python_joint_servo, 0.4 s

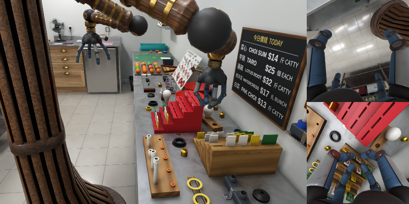R joints 61 68 -105 102 66 -81 73, 626 -315 195, -1 2 -100, 88 -47 -2, 36, tips 0 -28 179, 28 0 179, 0 28 179, -28 0 179. L joints -23 63 109 139 -58 -98 -28, 299 503 278, 0 0 -100, 0 -100 0, 195, tips 0 110 179, 110 0 179, 0 -110 179, -110 0 179. Torso joints 620. Base. Camera -86 -1006 602, 46 79 -39, 87 -50 2
right.servo_j([1.068, 1.185, -1.825, 1.776, 1.159, -1.412, 1.275])
right.gripper.move(0.036)
right.move_thumb(0.000, -0.028, 0.179)
right.move_index(0.028, 0.000, 0.179)
right.move_middle(0.000, 0.028, 0.179)
right.move_ring(-0.028, 0.000, 0.179)
left.servo_j([-0.400, 1.103, 1.908, 2.421, -1.016, -1.716, -0.490])
left.gripper.move(0.195)
left.move_thumb(0.000, 0.110, 0.179)
left.move_index(0.110, 0.000, 0.179)
left.move_middle(0.000, -0.110, 0.179)
left.move_ring(-0.110, 0.000, 0.179)
torso.move(0.620)
base.move(0.000, 0.000, 0.000)

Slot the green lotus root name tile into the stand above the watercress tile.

right.servo_j([1.003, 1.142, -1.718, 1.436, 1.160, -1.375, 1.497])
